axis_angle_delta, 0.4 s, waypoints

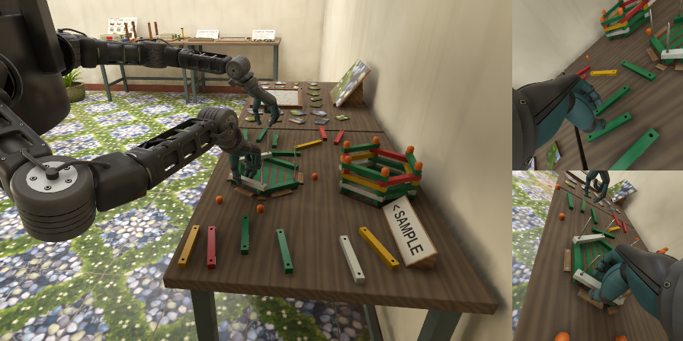R 566 -130 840, 1 1 -100, 71 71 1, 28, tips 15 26 124, 24 68 126, 6 68 126, -10 41 65. L 692 226 866, 0 0 -100, -92 40 0, 28, tips 15 -26 124, 24 -68 125, 6 -68 125, -10 -40 66. Base. Camera 482 -897 1280, 13 87 -48, 99 -16 -1

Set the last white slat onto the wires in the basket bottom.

right position: 0.6 -0.8 9.3; rotation: 0.02 -0.09 -1.00 1.8; gripper: 2.8; thumb: 0.0 0.0 0.0; index: 0.0 0.0 0.0; middle: 0.0 0.0 0.0; ring: 0.0 0.0 0.1
left position: 0.0 0.0 0.0; gripper: 2.8; thumb: 0.0 -0.1 0.0; index: 0.0 -0.1 0.0; middle: 0.0 -0.1 0.0; ring: 0.0 0.0 0.0
base: 0.0 0.0 0.0
